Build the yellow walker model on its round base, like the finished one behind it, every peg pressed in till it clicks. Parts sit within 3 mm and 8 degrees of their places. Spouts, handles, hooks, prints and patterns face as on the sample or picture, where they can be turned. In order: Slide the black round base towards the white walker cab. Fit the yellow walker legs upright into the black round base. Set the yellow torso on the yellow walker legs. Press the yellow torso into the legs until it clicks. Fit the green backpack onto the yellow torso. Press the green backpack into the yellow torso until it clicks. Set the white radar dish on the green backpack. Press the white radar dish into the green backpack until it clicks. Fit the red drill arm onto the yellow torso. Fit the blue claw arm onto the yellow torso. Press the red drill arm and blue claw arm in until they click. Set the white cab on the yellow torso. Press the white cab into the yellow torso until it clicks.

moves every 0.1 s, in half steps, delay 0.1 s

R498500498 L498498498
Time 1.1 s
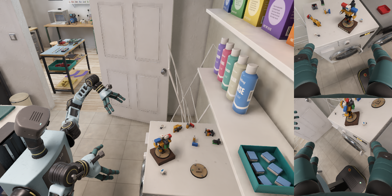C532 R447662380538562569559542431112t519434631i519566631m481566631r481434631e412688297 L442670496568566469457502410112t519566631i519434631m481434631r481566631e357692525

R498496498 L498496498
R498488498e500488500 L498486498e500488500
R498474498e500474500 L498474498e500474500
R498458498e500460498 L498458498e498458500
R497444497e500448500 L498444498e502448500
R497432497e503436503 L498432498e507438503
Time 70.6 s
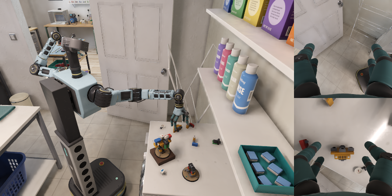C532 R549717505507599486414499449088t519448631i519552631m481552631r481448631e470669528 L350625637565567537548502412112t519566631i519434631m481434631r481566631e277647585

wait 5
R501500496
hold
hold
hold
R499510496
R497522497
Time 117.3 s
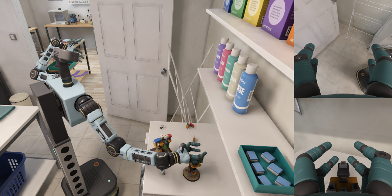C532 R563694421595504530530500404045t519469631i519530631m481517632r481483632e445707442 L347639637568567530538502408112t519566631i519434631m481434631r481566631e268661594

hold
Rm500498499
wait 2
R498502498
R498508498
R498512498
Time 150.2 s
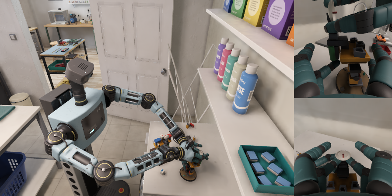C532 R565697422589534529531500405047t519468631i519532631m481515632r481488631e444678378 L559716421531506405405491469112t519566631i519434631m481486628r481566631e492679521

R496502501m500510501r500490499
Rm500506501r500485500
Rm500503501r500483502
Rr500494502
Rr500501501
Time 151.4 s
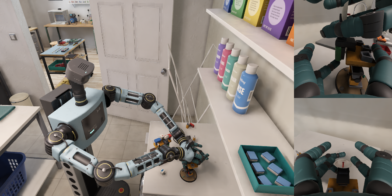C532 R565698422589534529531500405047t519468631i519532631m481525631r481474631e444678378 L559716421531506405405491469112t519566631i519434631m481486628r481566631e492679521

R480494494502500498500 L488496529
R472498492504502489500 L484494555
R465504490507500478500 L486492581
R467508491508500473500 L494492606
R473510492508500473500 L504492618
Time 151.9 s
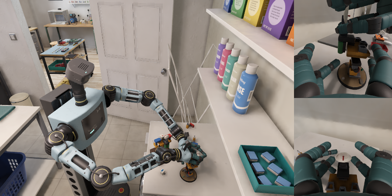C532 R561698420591528529530500405047t519468631i519532631m481525631r481474631e441682375 L557716430531506405405491469112t519566631i519434631m481486628r481566631e491678528

R482508494506500480500 L509492611
L510494590
L505494558
hold
hold
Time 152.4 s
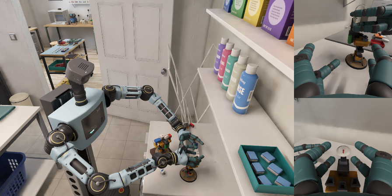C532 R559699420594518530530500405047t519468631i519532631m481525631r481474631e436691374 L559715448531506405405491469112t519566631i519434631m481486628r481566631e488674540

hold
hold
R491498498500502500500
R485496497500504500500
R478496495500508500500
R474496494500508500500
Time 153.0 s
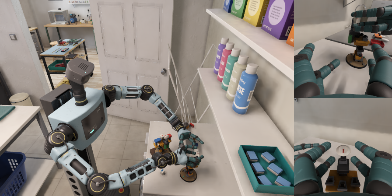C532 R558699420594518529530500405047t519468631i519532631m481525631r481474631e435692374 L559715449531506405405491469112t519566631i519434631m481486628r481566631e488674541

hold
R487498495502504500500
hold
hold
hold
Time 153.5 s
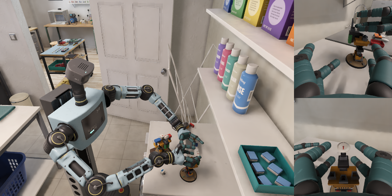C532 R555699419595518526526500403047t519468631i519532631m481525631r481474631e433696374 L559715449531506405405491469112t519566631i519434631m481486628r481566631e488674541

hold
Rm500488501r500512501
hold
Rm500488500r500513500
Rm500491499r500509499
hold
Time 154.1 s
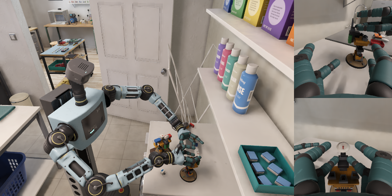C532 R555699419595517526526501403047t519468631i519532631m481515632r481485632e433696374 L559715449531506405405491469112t519566631i519434631m481486628r481566631e488674541

hold
hold
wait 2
R498502498
R496508499
R496514499
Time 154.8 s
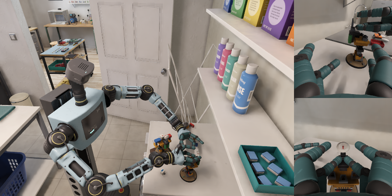C532 R555699419595517526526501403047t519468631i519532631m481510631r481490631e433696374 L559715449531506405405491469112t519566631i519434631m481486628r481566631e488674541

R494518499
R494520499
R491522498
R491526498
R493532495r500501499
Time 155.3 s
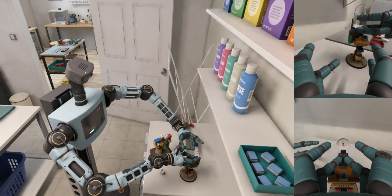C532 R555701419595516526526500404047t519468631i519532631m481510631r481490631e432698375 L559714449531506405405492469112t519566631i519434631m481486628r481566631e488673541

R495536495
R495538495499502504500m500498499
Re496506499
R497538495m500497499r500500499
hold
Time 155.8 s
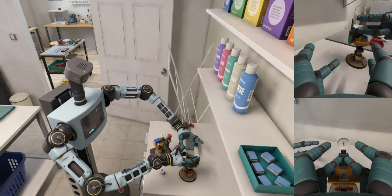C532 R554701419596513526526499403047t519468631i519532631m481510631r481491631e431700376 L558714449531506405405492469112t519566631i519434631m481486628r481566631e488674541

hold
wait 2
R497532495
R497524495
R499510496
R497498495
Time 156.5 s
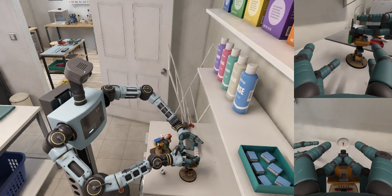C532 R554701419596514526526499403047t519468631i519532631m481510631r481490631e431699375 L558714449531506405405492469112t519566631i519434631m481486628r481566631e488674540

R484488491
R467478489m500501500r500501501
R450474487r500502501
R444474488
R457484489r500501500
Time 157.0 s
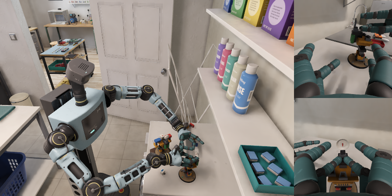C532 R552700418595517525525500403047t519468631i519532631m481509631r481490631e429699371 L559715449531506405405491469112t519566631i519434631m481486628r481566631e488674541

hold
Rr500499500
Rr500499500
R496498501m500499500 L498500500
hold
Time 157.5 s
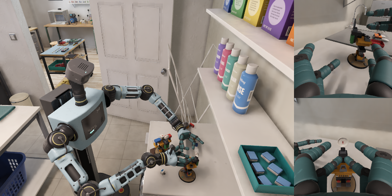C532 R546697416595517525526500403047t519468631i519532631m481510631r481491631e426699368 L559715449531506405405491469112t519566631i519434631m481486628r481566631e488673541

Rt500501500i500498500m500514500r500485500 L496498501t500498500i500502500m500472506r500498500
R491496498t500496500i500504500m500526500r500474500 L498490500500496502500t500499500i500500501m500448503r500499500
R484490493 L498478502501490504500t500501500i500499500r500501500
R467484483500506502500i500504500 L501456504502480508500t500501500i500499500r500501500
R450480468501512506500e469504474 L499434506501470512500
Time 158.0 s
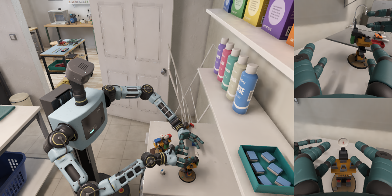C532 R545696416595517525526500403052t519466631i519534631m481529632r481471632e425700368 L559714449532506406406491467112t519565631i519434631m481447634r481565631e488673542

R432480446503526512500e458510469 L496412509496462517500
R419482424502538518500e454510470 L488400511491460523500
R419490416503544524500e459508473 L478404509485468524500
R425494415504544526500e468502477 L468412505481478523500
R431498415505544530500e477496479 L462422503476486522500
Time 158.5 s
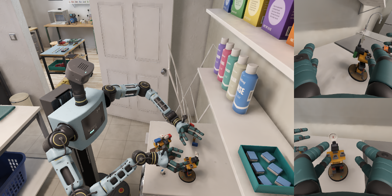C532 R533694406596525510509503400055t519465631i519535631m481535631r481465631e417701362 L559698451552508415418479447112t519566631i519434631m481434631r481566631e482673553

R427502406504546536500e482486475 L450424505473488527500
R416502394506548546500e485478471 L437422512472486531500
R404502385507546550500e479470464 L422424520480484537500
R393504383510542551500e472468459 L411428523489484543500
R385504383512534542500e448470452 L400436519501488547500
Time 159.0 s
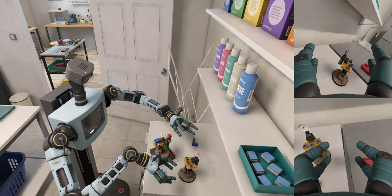C532 R519694387586548484479505402055t519465631i519535631m481536631r481465631e413699357 L549684451558507419429455446112t519566631i519434631m481434631r481566631e470694555

R381506384514528534500e422472448 L393442516509494549500
R377506383517524521500e386470442 L389448517516504550500
R375504385518520508500e356458443 L388452520519514547500
R376502391517516502500 L392456523518522543500
R382498398516514498500 L399460525517530537500
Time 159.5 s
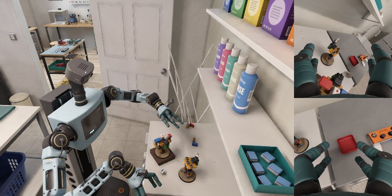C532 R496696364571566475460509409055t519465631i519535631m481536631r481465631e395693346 L529674455554530421448439441112t519566631i519434631m481434631r481566631e468692559

R391496408512510499500e338406475 L409464525513534532500
R401494418509504504500e369450501 L421470524510536526500
R406494423506500509500 L432472524505536523500
R398496415504498516500 L445478521504530519500
R385500403501498520500 L458482516502524516500
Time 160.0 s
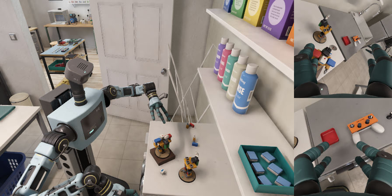C532 R475696346569568477455517412055t519465631i519535631m481536631r481465631e366682343 L511668459529547416449433445112t519566631i519434631m481434631r481566631e468683564

R373502394497498523500 L472486511500516510500
R368506391500496525500
R375508395501498522500
R388510405504498518500 L498498502500502500500
R411510424e476514522
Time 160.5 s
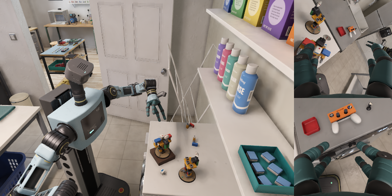C532 R452696327560577479455511411055t519465631i519535631m481536631r481465631e356694353 L505666461516549414448430451112t519566631i519434631m481434631r481566631e468682565

R434508443504502507500
R459504466
R478502483
hold
R496500499500500500500
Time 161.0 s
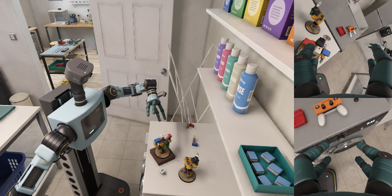C532 R440698316556581481455511412055t519465631i519535631m481536631r481465631e352696356 L505666461516549414448430451112t519566631i519434631m481434631r481566631e468682565

hold
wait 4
R500498502 L497500505
hold
R500498502
hold
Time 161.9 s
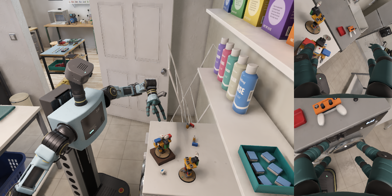C532 R440698316556581481455511412055t519465631i519535631m481536631r481465631e352696356 L505666462516549414448430451112t519566631i519434631m481434631r481566631e468682565

hold
R498496502 L498496502
R498488502e500488500 L498488502e502490498
R498472502e500472500 L498472500e502476498
R498454500e500456500 L498454500e503458497
R498438500e503444495 L498438500e505446495
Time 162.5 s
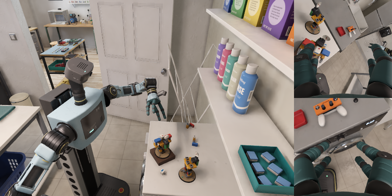C532 R440696316556581481455511412055t519465631i519535631m481536631r481465631e353694356 L505663462516549414448430451112t519566631i519434631m481434631r481566631e468681565

R498434500e503440495 L498434502e505442497
R498436502e503440497 L498436502e503442497
R498436502e502440498 L498438502e502440498
R498440502e500440500 L498440500e502442500
R498442500e500442500 L498442500e500442500
